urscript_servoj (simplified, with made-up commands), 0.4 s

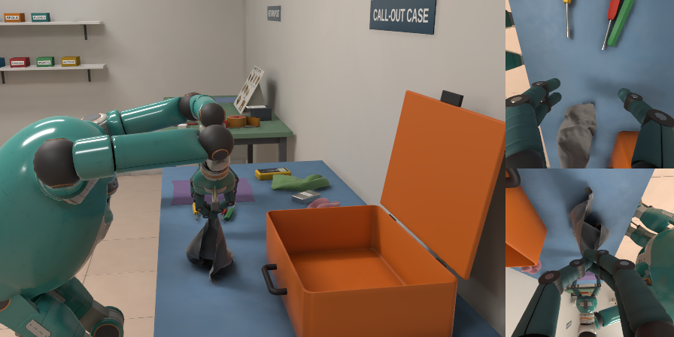R joints 80 116 -46 98 -34 86 10, 425 -373 975, -1 57 -82, -100 -1 0, 0, tips 0 -4 144, 12 0 146, -12 4 147. L joints 131 34 -75 92 -77 93 88, 451 -65 908, 0 0 -100, 100 1 0, 85, tips 0 52 146, 12 -51 147, -12 -51 147. Torso joints 342. Base. Camera 347 -1591 1419, 13 95 -27, 99 -14 -1
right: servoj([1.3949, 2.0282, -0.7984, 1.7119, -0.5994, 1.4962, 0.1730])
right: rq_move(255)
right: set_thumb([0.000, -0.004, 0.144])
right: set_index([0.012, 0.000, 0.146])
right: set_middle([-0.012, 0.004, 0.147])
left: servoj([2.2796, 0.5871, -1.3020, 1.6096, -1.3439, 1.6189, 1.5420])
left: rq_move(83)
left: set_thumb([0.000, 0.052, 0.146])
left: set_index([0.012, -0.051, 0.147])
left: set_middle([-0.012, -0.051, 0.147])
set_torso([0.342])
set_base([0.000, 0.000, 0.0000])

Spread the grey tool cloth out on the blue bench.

right: set_thumb([0.000, 0.018, 0.130])
right: set_index([0.012, -0.019, 0.135])
right: set_middle([-0.012, -0.016, 0.136])
left: servoj([2.2796, 0.4382, -1.3300, 1.4594, -1.3815, 1.5907, 1.5303])
left: rq_move(144)
left: set_thumb([0.000, 0.040, 0.146])
left: set_index([0.012, -0.030, 0.147])
left: set_middle([-0.012, -0.031, 0.147])
